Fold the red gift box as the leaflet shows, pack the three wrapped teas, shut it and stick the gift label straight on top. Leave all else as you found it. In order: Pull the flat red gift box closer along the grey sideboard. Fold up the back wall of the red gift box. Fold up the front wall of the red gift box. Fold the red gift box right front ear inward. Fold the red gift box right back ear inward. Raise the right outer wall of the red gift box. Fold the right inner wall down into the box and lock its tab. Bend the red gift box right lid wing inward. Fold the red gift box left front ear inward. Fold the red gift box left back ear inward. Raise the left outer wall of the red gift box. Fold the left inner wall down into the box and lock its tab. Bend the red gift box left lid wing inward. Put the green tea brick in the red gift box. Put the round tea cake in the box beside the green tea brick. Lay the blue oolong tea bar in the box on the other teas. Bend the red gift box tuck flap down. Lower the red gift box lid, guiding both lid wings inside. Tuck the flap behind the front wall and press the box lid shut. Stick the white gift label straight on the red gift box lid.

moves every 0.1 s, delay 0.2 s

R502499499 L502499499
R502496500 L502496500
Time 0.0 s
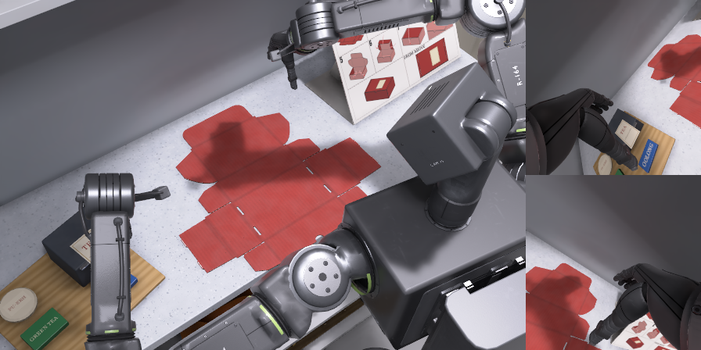C552 R516718489500600500457500590081t513490603i518589604m503590605r489590602l476588586e602663468 L443727407500600500543500410080t513510603i518411604m503410605r489410602l476412586e463716319

R502490500e499491500 L502489500e499491501
R501482500e499482500 L501481500e500481500
R501476499e498476500 L501476499e500475499
R502478499e498478501 L501478499e501476499
R502485499e499485501 L502485499e499484500
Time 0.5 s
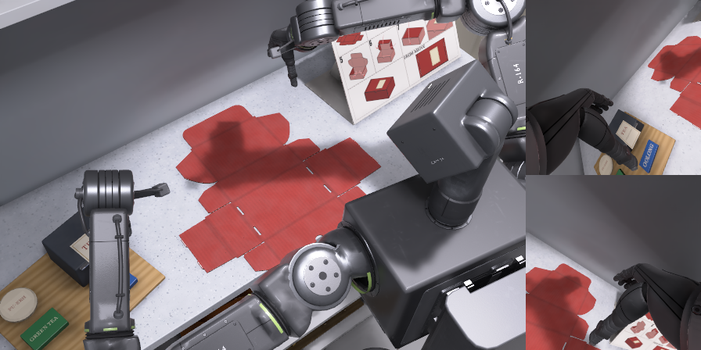C552 R516714489500600500457500590081t513490603i518589604m503590605r489590602l476588586e602659468 L443724407500600500543500410080t513510603i518411604m503410605r489410602l476412586e463712319

hold
hold
hold
hold
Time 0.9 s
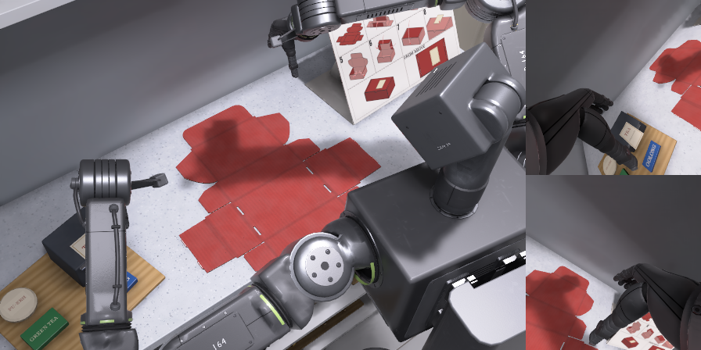C552 R516710489500600500457500590081t513490603i518589604m503590605r489590602l476588586e602655469 L443719407500600500543500410080t513510603i518411604m503410605r489410602l476412586e463708319

R502498499
hold
B497499503
B487497513
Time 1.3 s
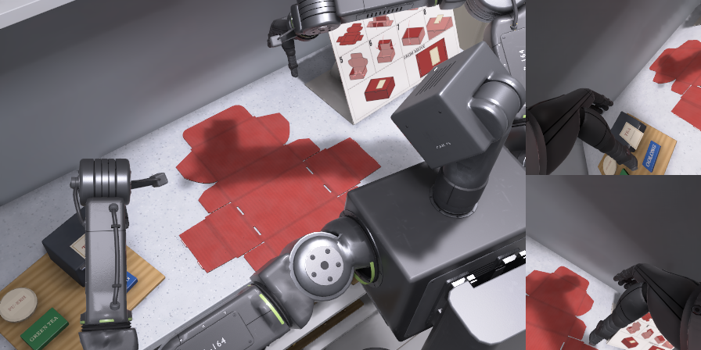C552 R516710489500600500457500590081t513490603i518589604m503590605r489590602l476588586e602655469 L443719407500600500543500410080t513510603i518411604m503410605r489410602l476412586e463708319

B472492528
B458488541
B450486548
L505496495 B450486548
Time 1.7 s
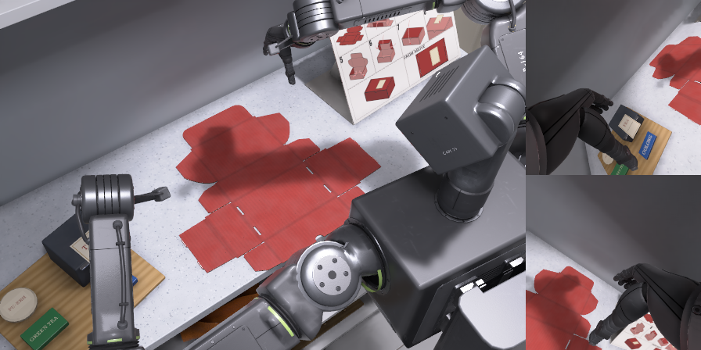C552 R514710478501600499451501587081t513490603i518589604m503590605r489590602l476588586e603654462 L446720391501600499549499413080t513510603i518411604m503410605r489410602l476412586e474708303

B459488540
B474493526
hold
hold
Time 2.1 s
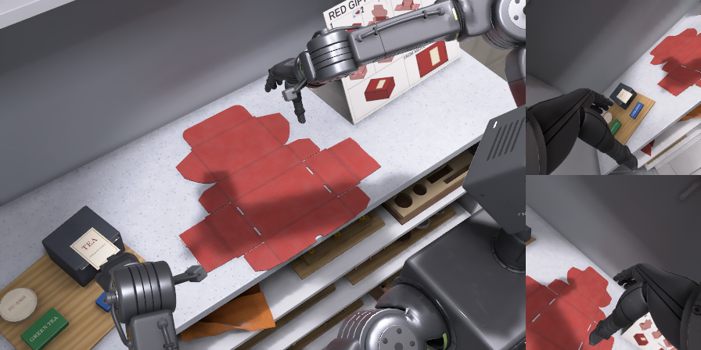C552 R516708454500600501441499581081t513490603i518589604m503590605r489590602l476588586e603655451 L459718360500600501558501419080t513510603i518411604m503410605r489410602l476412586e493708279

hold
hold
hold
hold
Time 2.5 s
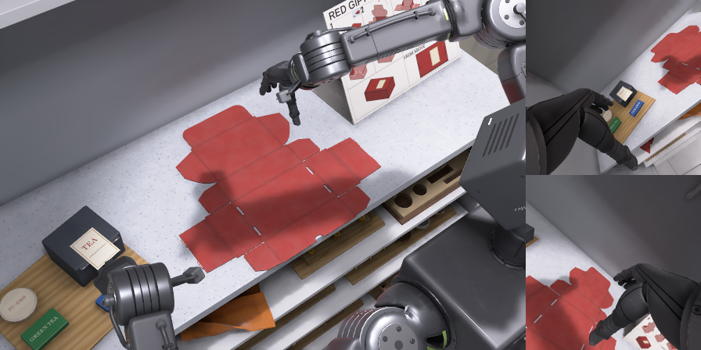C552 R513710457501600500441501581081t513490603i518589604m503590605r489590602l476588586e603655451 L456720363501600500559499419080t513510603i518411604m503410605r489410602l476412586e493708279

hold
hold
hold
hold
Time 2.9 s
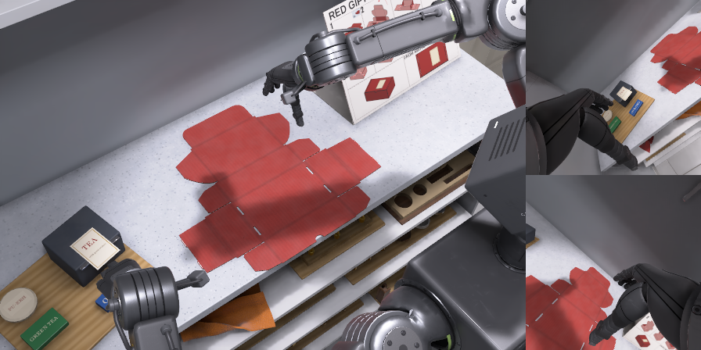C552 R515710455500600500441500581081t513490603i518589604m503590605r489590602l476588586e603655451 L458719361500600500559500419080t513510603i518411604m503410605r489410602l476412586e493708279

hold
hold
hold
Lt502499500i500499500
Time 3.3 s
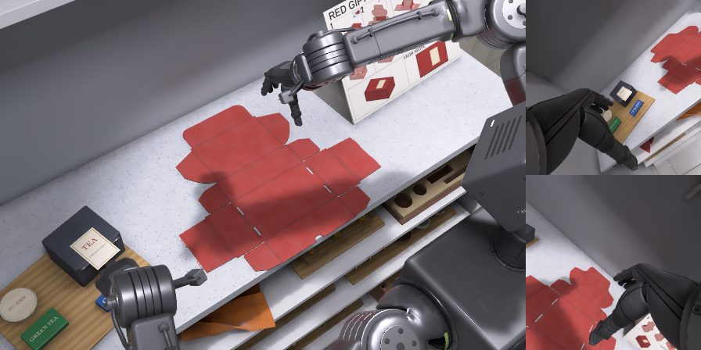C552 R515710455500600500441500581081t513490603i518589604m503590605r489590602l476588586e603655451 L458719361500600500559500419080t513510603i518411604m503410605r489410602l476412586e494708279

Lt523485502i501495498m500495499r500499500
Lt545460494i502481490m500484497r499491497l499498498
Lt548436477i504473482m500475492r498479490l496495497
Lt522424462i504477482m500469484r497476485l493489491
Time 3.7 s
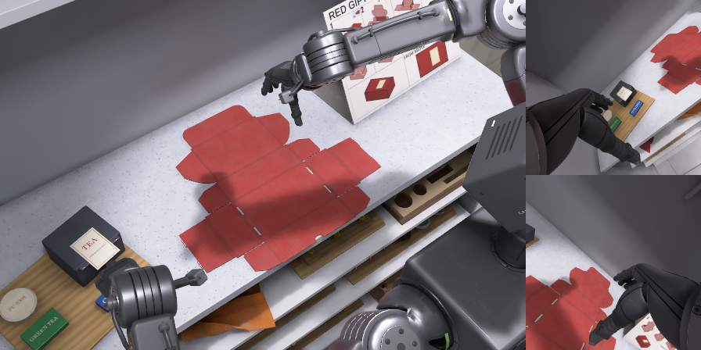C552 R514710456500600500441500581081t513490603i518589604m503590605r489590602l476588586e603655451 L457719362500600500559500419080t536497605i519405602m503404605r489407602l476412586e493708279

Lt492437464m500480487r497483488l491486487
Li501496495m500491493r498491492
Lt484485492i500496496m500494494r499493493
Lt492495498i500497497
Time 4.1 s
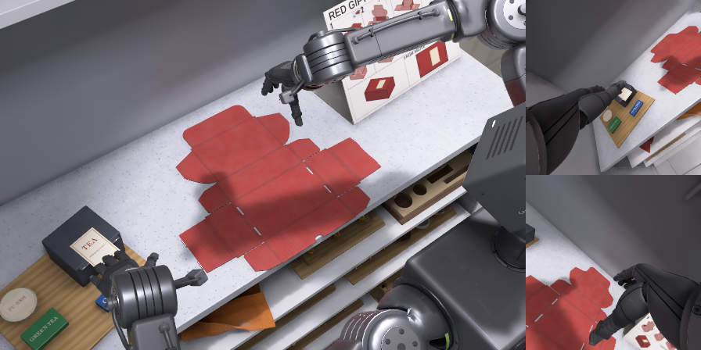C552 R515710455500600500441500581081t513490603i518589604m503590605r489590602l476588586e603655451 L458719361500600500559500419026t555418565i522382584m503376590r486384587l468400576e493708279

Rt502501500i500501500 Ll499498497
Rt523515502i501505498m500505499r500502500 Lt498499500
Rt545540494i502519490m500516497r499509496l499503498
Rt548564477i504527482m500525492r498520490l496506496 Lt499500500m501500499
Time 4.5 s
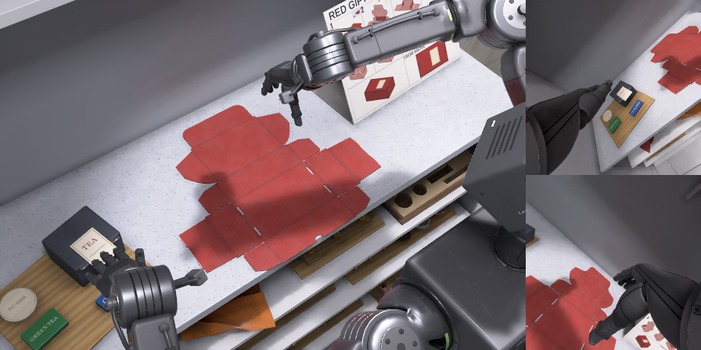C552 R515710455500600500441500581081t518492604i518590604m503591605r489590602l476588586e603655451 L458719362500600500559500419025t547413563i522380582m503371586r486379582l467399574e493708279

Rt522576462i504523482m500531484r497523487l492512490
Rt492563464m500520487r497522484l491513488 Lm501500500
Ri501504495m500509493l494508492
Ri500504496m501506494r499507493
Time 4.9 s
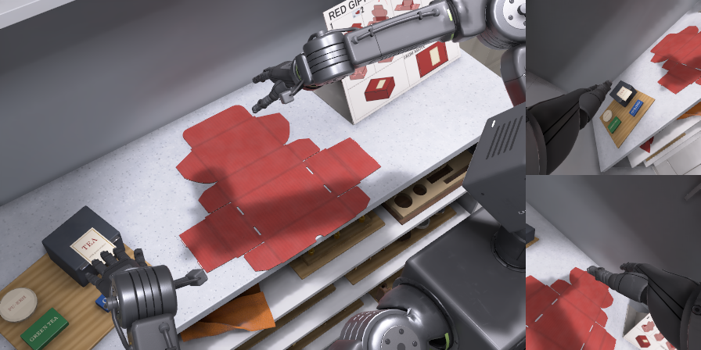C552 R515710455500600500441500581036t564571571i522617586m503623592r487615589l470598578e603655451 L458719362500600500559500419025t546413563i522379581m504371585r486379582l467399574e493708279

Rt492505498i500503497l499502498
Rl500502498 Lm499500500
L501501500
Rl500502498 L501505501
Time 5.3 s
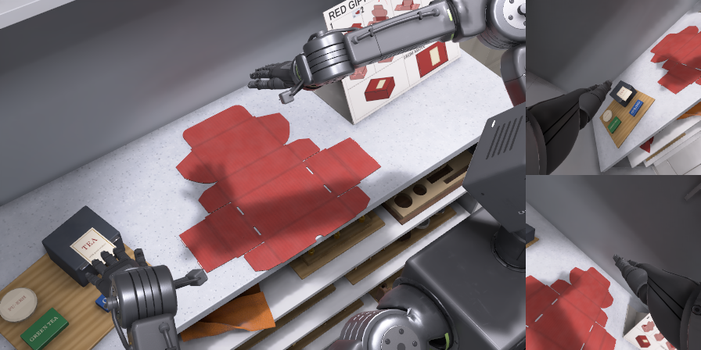C552 R515710455500600500441500581025t547587563i522620582m504629586r486622582l467602573e603655451 L458719362500600500559500419025t546413563i522379581m504371586r486379582l467399574e493708279

Rl499502498 L500510502e500505501
Rl499502498 L499516503500500499500e500510501
L499522505e499516504
L499529508501500498500e499519505
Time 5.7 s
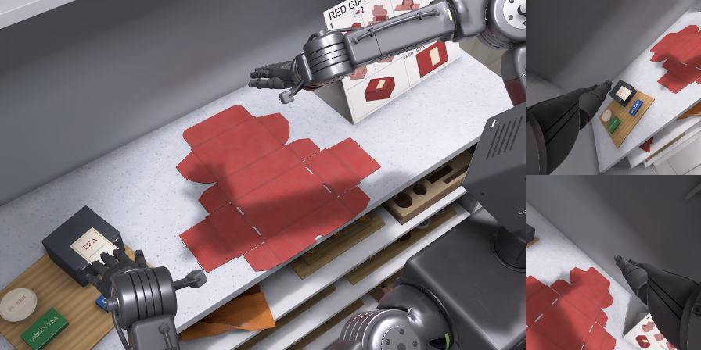C552 R515710455500600500441500581025t547587563i522620581m504629586r486622582l466604570e603655451 L457722362501600500559500419025t546413563i522379581m503371586r486379582l467398574e494709279

L501534512501501498500e499521505
L504538516502502498500e499522507
L508542520502503498500e499526509
L512544526502505498500e497527512
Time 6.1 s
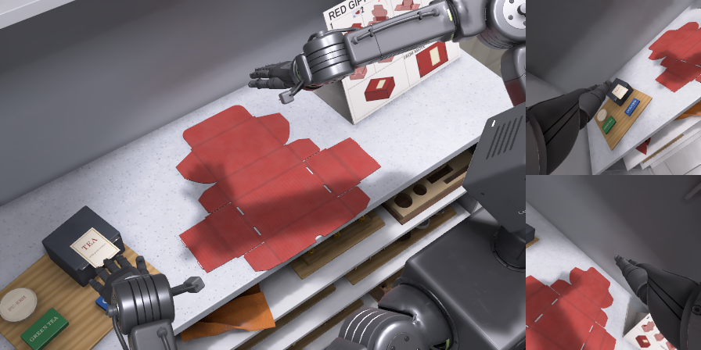C552 R515710455500600500441500581025t547587563i522620581m504629586r486622582l466604571e603655451 L457733365503600501558499419025t546413563i522379581m503371586r486379582l467398574e493715281

L517546531502507498500e496529516
L522546537503509498500e495530519
L527545541503511499500l500499498e494529522
L533542545504513500500e493528525
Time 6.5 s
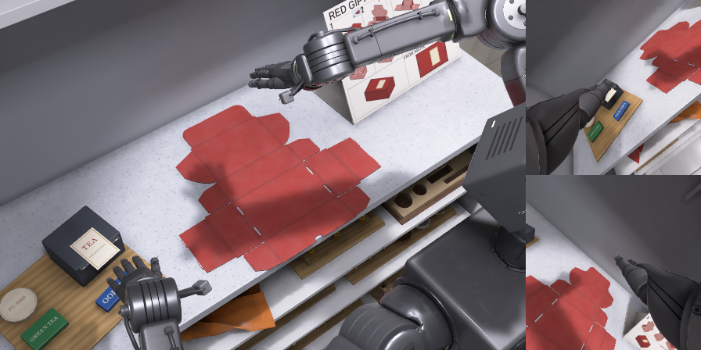C552 R515710455500600500441500581025t547587563i522620581m504629586r486622582l466604571e603655451 L461747375506600502552499415025t546413563i522379581m503371586r486379582l467398573e492724285

L538538547504514501500e492526528
L543534548504516502500e491524530
L545530547504517502500e491521531
L547525544504518503500e491518531
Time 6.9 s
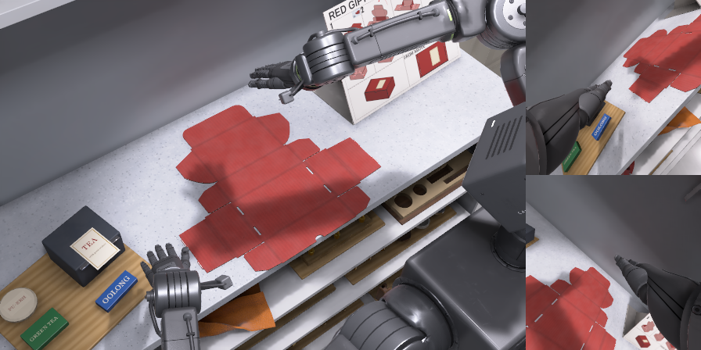C552 R515710455500600500441500581025t547587563i522620581m504629586r486622582l466604571e603655451 L471761390506600505539502408025t546413563i522379581m503371586r486379582l467399574e489732294

L547521540504517503500e491514530
L545518535504516504500e491510528
L542514530504515504500e492507526
L537512524503514504500e493504523
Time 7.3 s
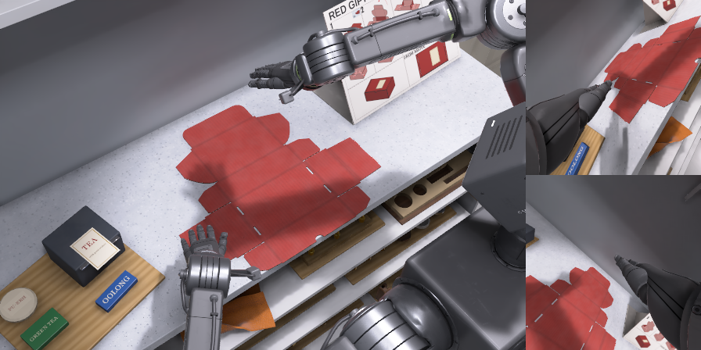C552 R515710456500600500441500581025t547587563i522620581m504629586r486622582l466604571e603655451 L486769404503600507521506402025t546413563i522379581m503371586r486379582l467399574e486738304

L532509519502512503500e494503520
L526507514502510502500e495501516
L519504510502507502500e496501511
hold
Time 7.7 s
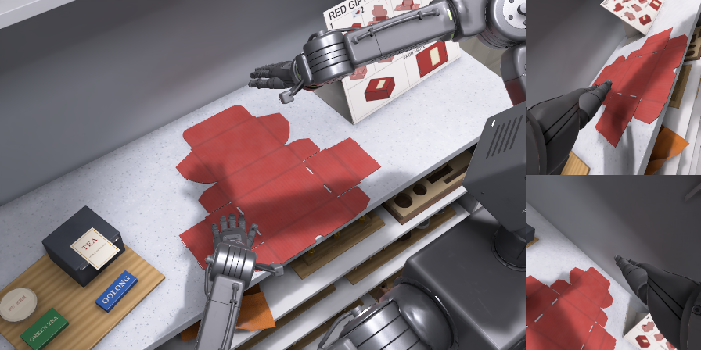C552 R515710456500600500441500581025t547587563i522620581m504629586r486622582l466604571e603655451 L496772411500600509506509401025t546413563i522379581m503371586r486379582l467398574e484739310

L506500502
L503500500500501500500
hold
hold
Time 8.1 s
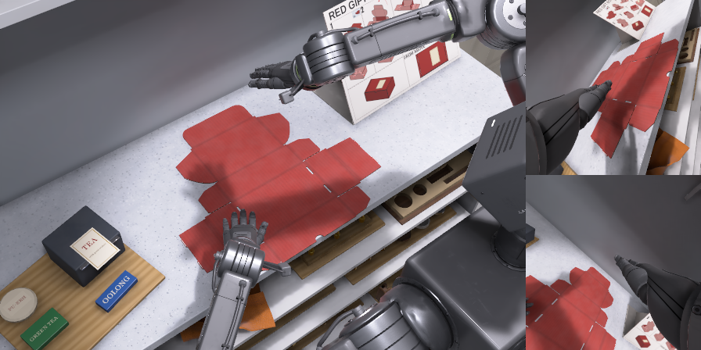C552 R515710455500600500441500581025t547587563i522620581m504629586r486622582l466604571e603655451 L499773413500599511503511401025t546413563i522379581m503371586r486379582l467398573e483739312

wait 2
Ll500500499
L502499500l500499498
L502498500l500500499
Ll500500499
L502498499
L502499499l500500499
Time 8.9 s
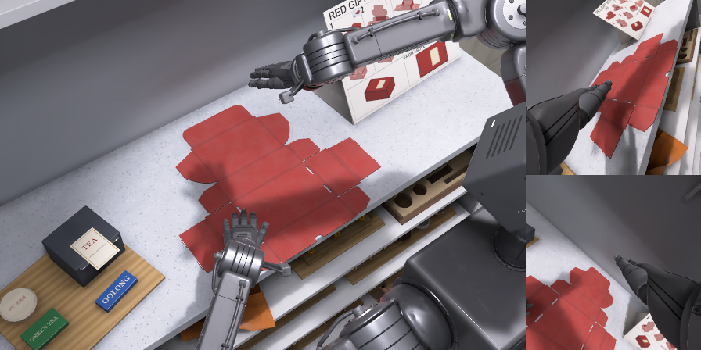C552 R515710455500600500441500581025t547587563i522620581m504629586r486622582l466604571e603655451 L499773413500599510502510401025t546413563i522379581m503371586r486379582l467399575e483739312

hold
Ll499497496
Ll499496495
R502501499
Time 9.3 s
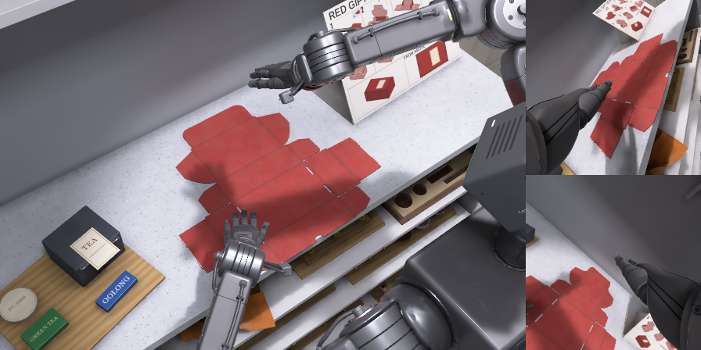C552 R515710455500600500441500581025t547587563i522620581m504629586r486622582l466604571e603655451 L499773412500599510502510401025t546413563i522379581m503371586r486379582l467400575e483739312

R502505497498498500500
R501512494496494499500e500514511
R501520491494490499500e501524518
R502528487492487499500e502535525
R503534484490484500500e505544529
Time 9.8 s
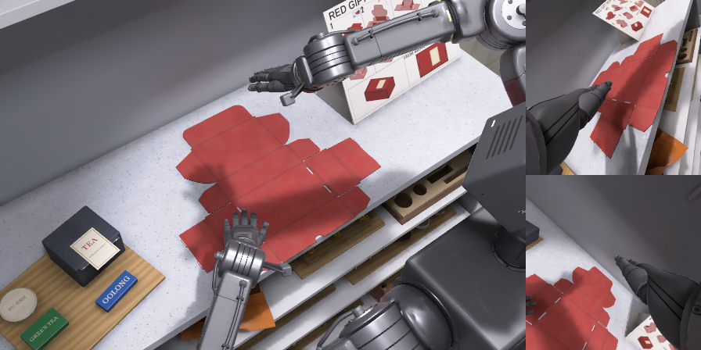C552 R514713454501600497437503578025t547587563i522620581m504629586r486622582l466604571e603658453 L499773412500599510502510401025t546413563i522379581m503371586r486379582l467399574e483739312

R505538482488482502500e508554532
R508541482487480504500e513564533
R511541484486479506500e518572531
R515541488487480508500e524580527
